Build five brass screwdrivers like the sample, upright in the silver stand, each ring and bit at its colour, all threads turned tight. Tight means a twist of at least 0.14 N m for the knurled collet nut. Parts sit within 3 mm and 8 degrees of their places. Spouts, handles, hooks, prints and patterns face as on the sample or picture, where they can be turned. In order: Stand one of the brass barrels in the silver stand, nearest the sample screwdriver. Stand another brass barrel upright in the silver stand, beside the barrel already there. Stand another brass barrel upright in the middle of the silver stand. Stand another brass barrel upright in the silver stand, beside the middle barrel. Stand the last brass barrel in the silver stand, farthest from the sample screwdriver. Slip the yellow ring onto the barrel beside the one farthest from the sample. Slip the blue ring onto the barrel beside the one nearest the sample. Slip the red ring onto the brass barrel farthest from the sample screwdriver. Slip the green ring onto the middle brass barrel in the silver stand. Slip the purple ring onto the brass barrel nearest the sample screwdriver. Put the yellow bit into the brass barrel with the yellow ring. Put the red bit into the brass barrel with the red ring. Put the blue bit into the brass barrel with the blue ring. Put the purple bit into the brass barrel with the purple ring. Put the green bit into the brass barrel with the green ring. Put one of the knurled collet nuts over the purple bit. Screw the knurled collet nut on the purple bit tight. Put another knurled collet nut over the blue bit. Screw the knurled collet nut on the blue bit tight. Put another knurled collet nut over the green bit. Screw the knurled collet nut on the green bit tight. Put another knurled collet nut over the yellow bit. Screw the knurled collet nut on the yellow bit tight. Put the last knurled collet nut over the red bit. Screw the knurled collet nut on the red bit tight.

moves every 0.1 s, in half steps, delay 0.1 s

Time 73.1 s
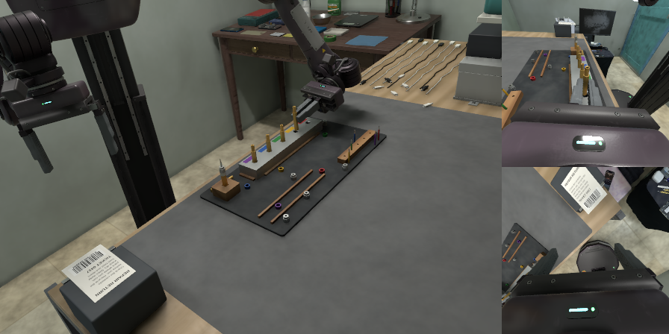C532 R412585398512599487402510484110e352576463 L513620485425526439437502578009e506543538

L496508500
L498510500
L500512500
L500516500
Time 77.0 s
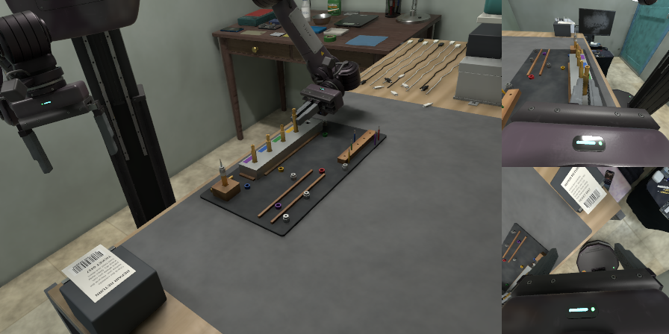C532 R412585398512599487402510484110e352576463 L512621486425526439438502578009e505545537

L504502500
L504502498
L504502496
L502502496
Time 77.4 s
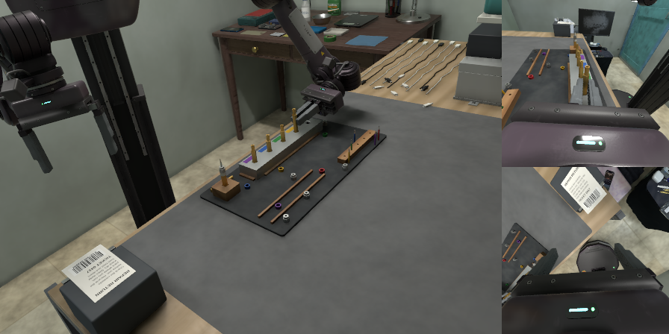C532 R412585398512599487402510484110e352576463 L513621486424525440438501578009e505545537

hold
L502502494
L500502494
L498502494
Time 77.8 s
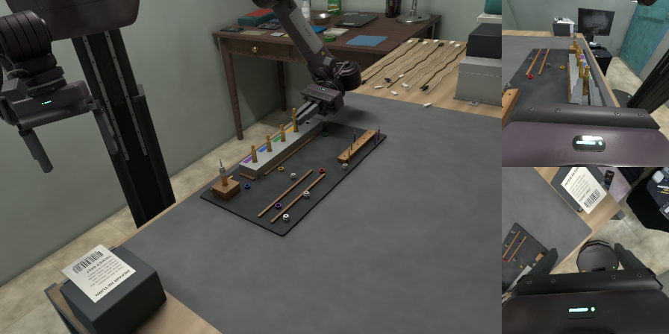C532 R412585399512599487402510484110e352576463 L513621485424526440438501579009e505545537

L496502494
hold
L494502496
L492502497
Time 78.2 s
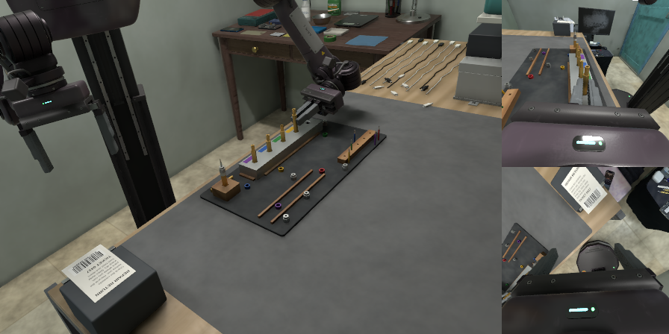C532 R412585399512599487402510484110e353576463 L512621485425526440438501578009e505544537

hold
L492500497
L492500499
L492502503
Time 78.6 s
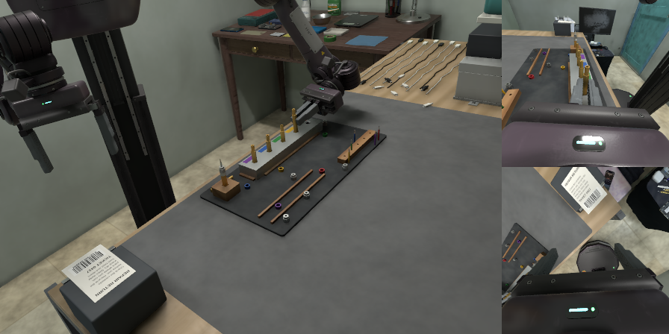C532 R412585398512599487402510484110e352576463 L512621485425527439437502578009e506544537

L494502504
L496502506
hold
L497502508
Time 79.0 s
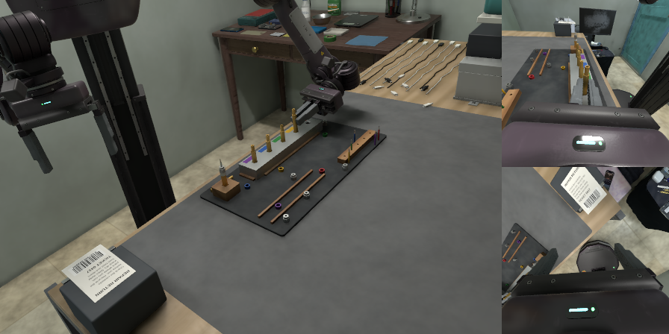C532 R412585398512599487402510484110e352576463 L512621485425526439437502578009e505544537

L499502508
L501502508
L503502508
L506502506
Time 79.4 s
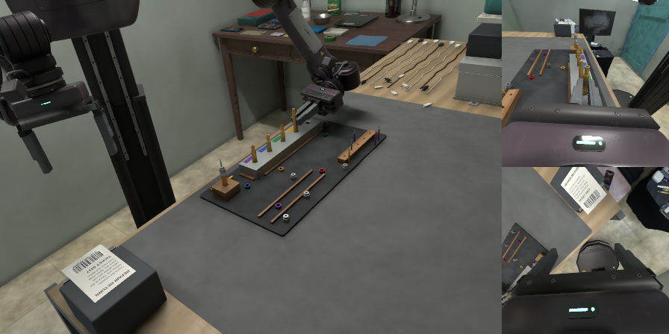C532 R412585398512599487402510484110e352576463 L512621486425525439437502578009e505545538

L506504506
L508504505
L510504503
hold
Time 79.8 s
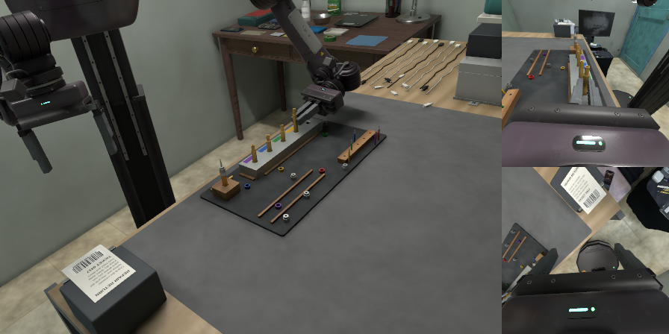C532 R412585398512599487402510484110e352576463 L513621486424525439438502578009e504545537

L508502501
L510502497
L508502497
L506504496500498496500
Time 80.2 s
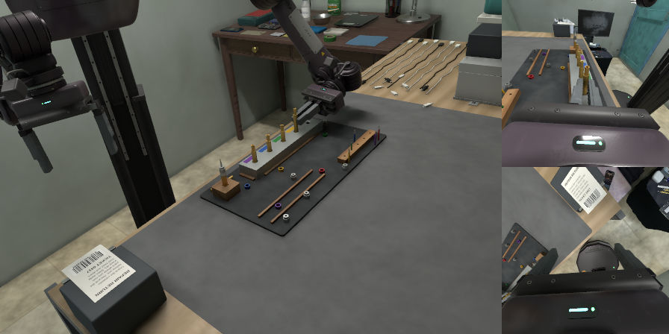C532 R412585399512598487402510484110e352576463 L513621486424525440438501579009e504546537

L502502496500500496500
L500502498500502496500
L498502500500502496500
L496502502500502496500
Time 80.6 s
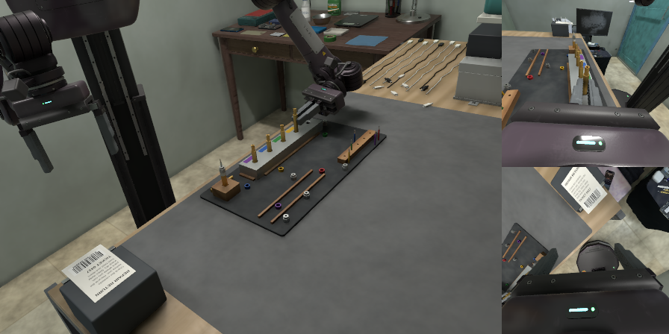C532 R412585398512599487402510484110e353576463 L513621486423525442440501580009e505545536

L494502504500502498500
L496500502500502500500
L498500502500502500500
L498502502
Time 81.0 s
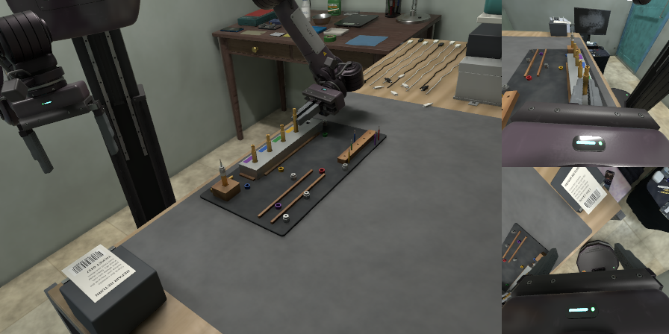C532 R412585398512599487402510484110e352576463 L513621486422526443441501581009e505545536

hold
L498504502
hold
L496504502
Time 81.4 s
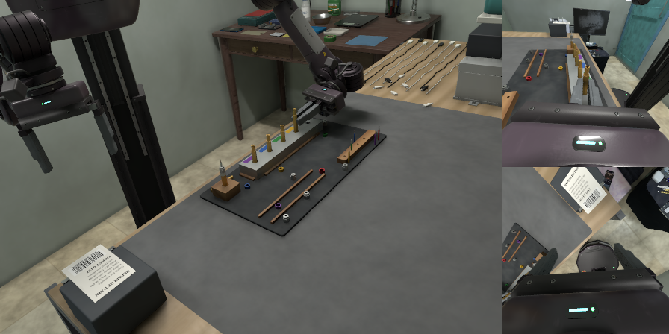C532 R412585398512599487402510484110e352576463 L513621486422525443442502581009e505546536

L494504500
L494502502
L492502501
L490502499
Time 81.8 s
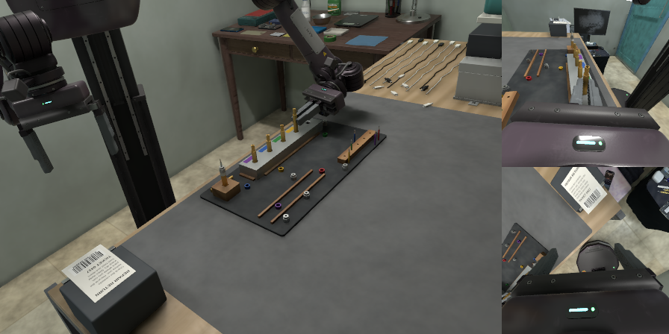C532 R412585398512599487402510484110e352576463 L513621486422526443441502581009e505545536

L488502501
L486502501500500500500
L484502503
L484502503
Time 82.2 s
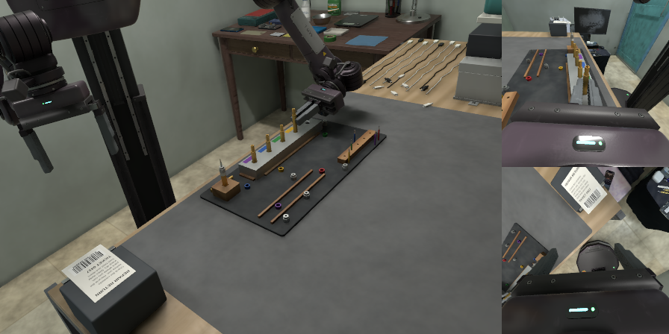C532 R412585398512599487402510484110e352576463 L512621486422526443441503581009e505545536

L484504505
L484504507
L482502507
L481504509
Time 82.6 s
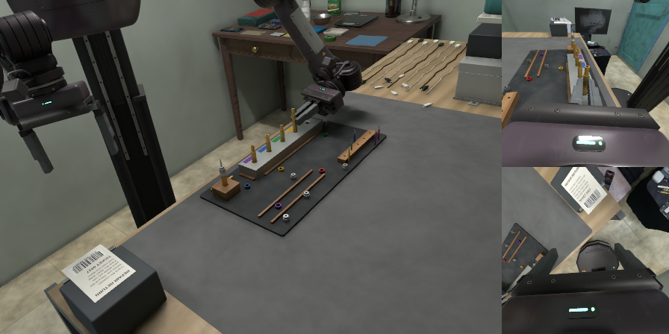C532 R412585398512599487402510484110e352576463 L512621486423526442441504580009e505544537

L485504509502502502500
hold
hold
L488504505504502502500
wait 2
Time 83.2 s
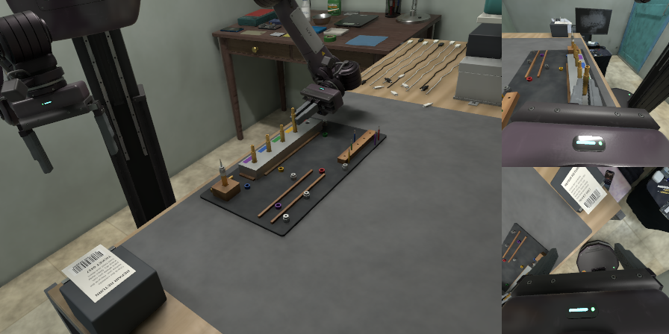C532 R412585398512599487402510484110e352576463 L512621486423526441440504580009e505544537

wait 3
L486502507
hold
hold
L487502509
L485500511
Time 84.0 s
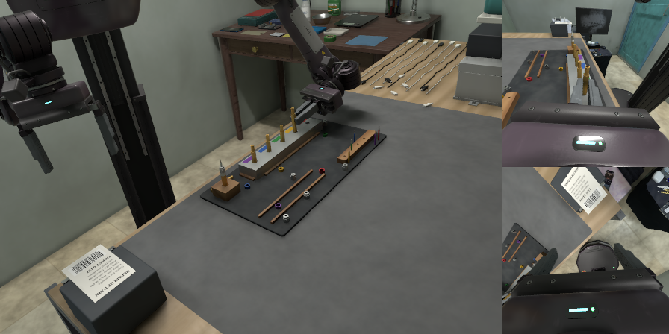C532 R412585398512599487402510484110e352576463 L512621486423526441440504580009e506544537

L487498511
L495500508
L502500504
L502502502
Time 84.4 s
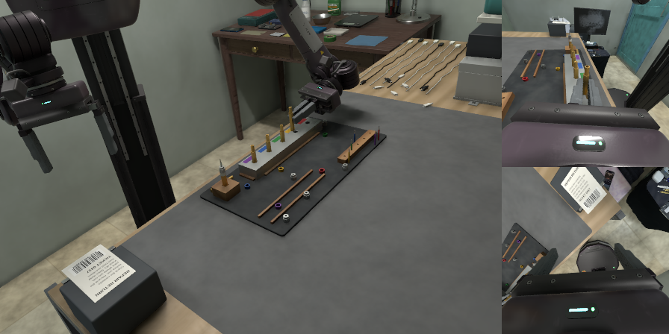C532 R412585399512599487402510484110e352576463 L511621488423526442441502581009e506543538

hold
hold
L498502502
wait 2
L498496502
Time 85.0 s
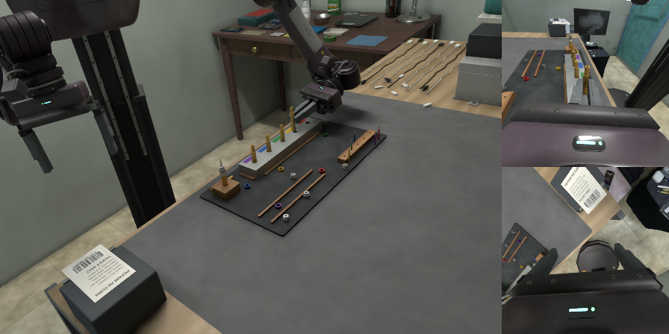C532 R412585398512599487402510484110e352576463 L511621488422526442441502581009e505544538

L498492500500504498500
L500492498502514498500
L500494496502522500500
L500494494502528500500e510502463
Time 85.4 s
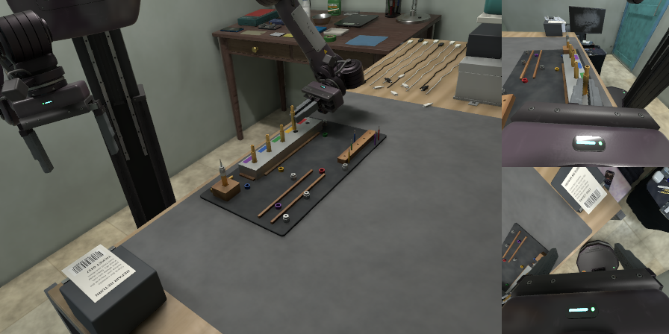C532 R412585398512599487402510484110e352576463 L512620487419527448447502585009e506543536

L502496494504530500500
L504496496504524498500e508502462
L500496496502518500500
L500496500500510500500
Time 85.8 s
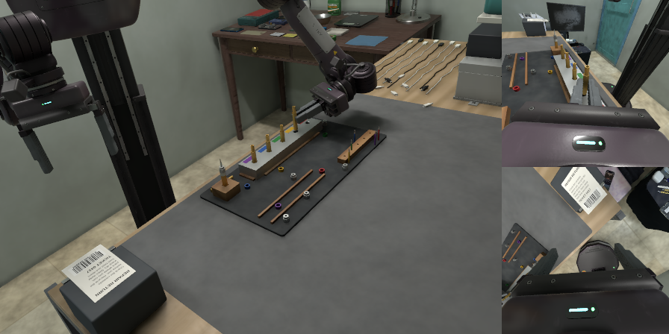C532 R412585398512599487402510484110e352576463 L513620486410528466464499593009e508544528

hold
hold
hold
hold
hold
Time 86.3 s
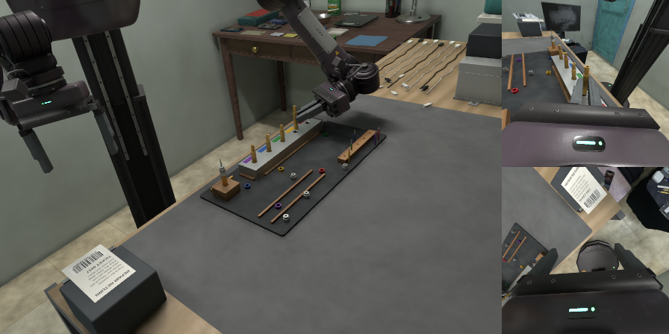C532 R412585398512599487402510484110e352576463 L513619486409528468467500594009e508544526

hold
Le504496496
L496498500
L496498500
L494500500e502498496
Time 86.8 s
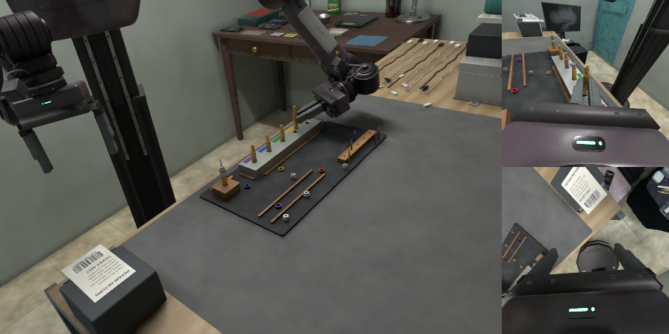C532 R412585398512599487402510484110e352576463 L513620486409527468467500594009e509544526

L494502500500500502500e502498494
L496504502e501504492
L496506502e499508492
L498508502e499508492
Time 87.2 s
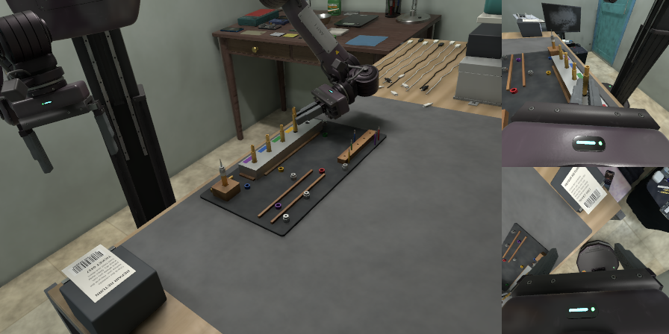C532 R412585398512599487402510484110e352576463 L512620485409526468467499594009e509543526

L498508502e497508490
L498508502e497506490
L498508500e497506490
L498508500e497508492
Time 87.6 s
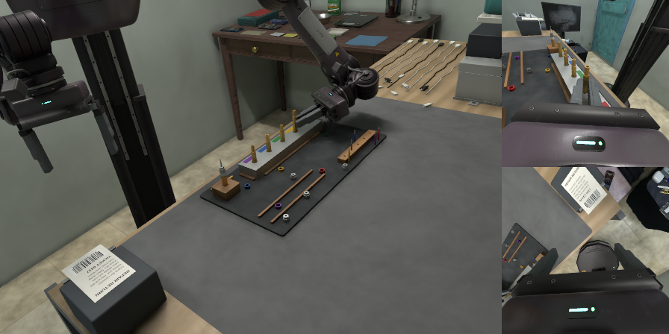C532 R412585398512599487402510484110e352576463 L512623485409526468467499594009e509544524

L498508502e497508492
L498506502e497508492
L498506500e497508492
L498506500e499506492
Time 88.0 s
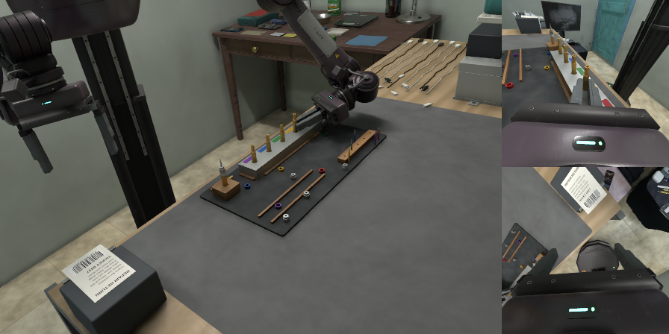C532 R412585398512599487402510484110e352576463 L512625485409526468467499594009e508545523

L498504502498500498500
hold
hold
L498498502500500500500
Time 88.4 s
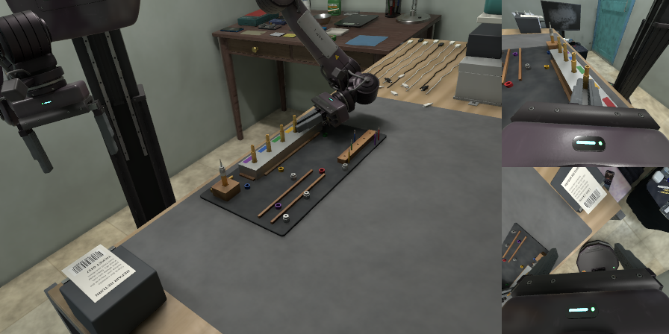C532 R412585398512599487402510484110e352576463 L512626485409527468467500594009e508546523

hold
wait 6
L498498502500500500511
hold
hold
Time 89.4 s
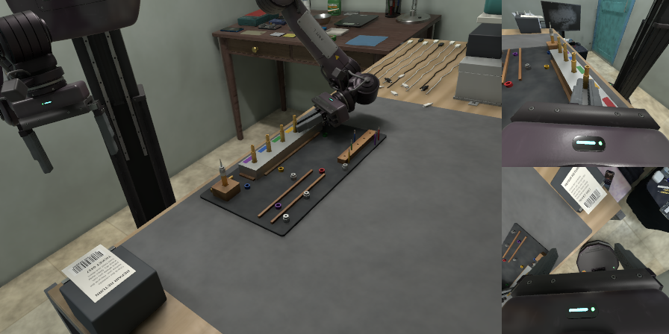C532 R412585398512599487402510484110e352576463 L512626486409526468467500594009e508546522

hold
L498496500
L502490502
L510480505500500498500
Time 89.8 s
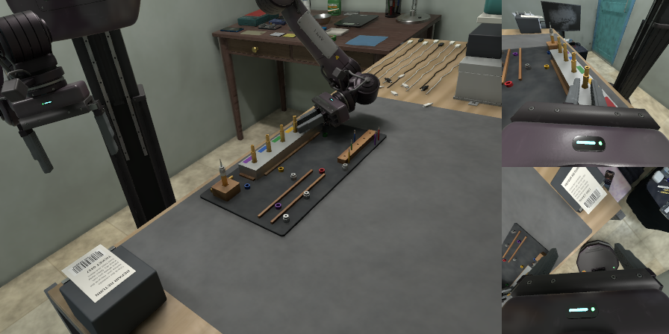C532 R412585398512599487402510484110e352576463 L513626486409526468467500594020e508546522

L516466507502494496500
L516458505502488496500
L508456499502480494500
L497460488507472490500
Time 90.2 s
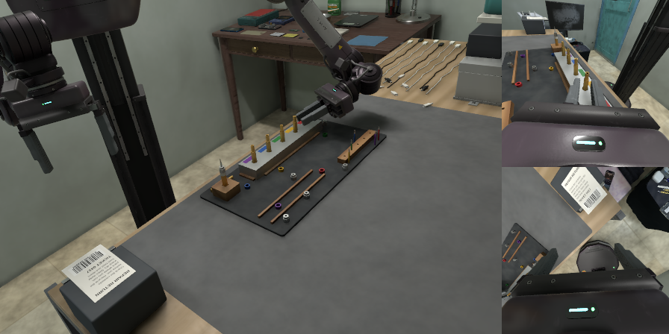C532 R412585398512599487402510484110e352576463 L516620486411528464463499593020e512539527

L489462481509470491500
L483464477511470491500e525398512
L480468475513470491500e519386517
L475470478517472491500e502400530
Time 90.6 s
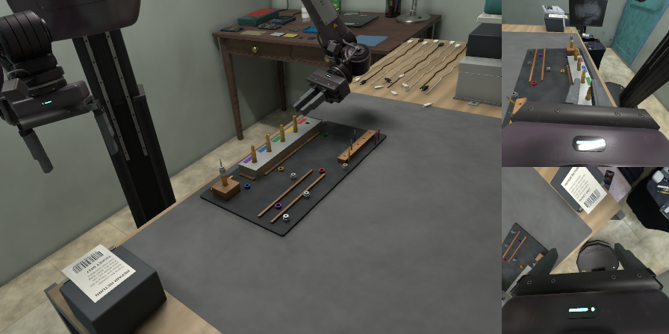C532 R412585398512599487402509484110e352576463 L514611482425538446441497581020e519512534

L465472478520472493500e492414534
L462474474522472493540
L460474467522472495540
L458478465524474498540
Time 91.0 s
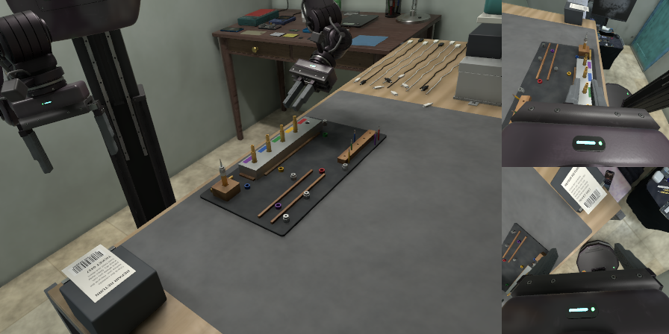C532 R412585398512599487402510484110e352576463 L509606477438549439426490567020e517498540

L456482465526474498540
L454484465526474498540
L452486465526474500540
L452488465526474502537
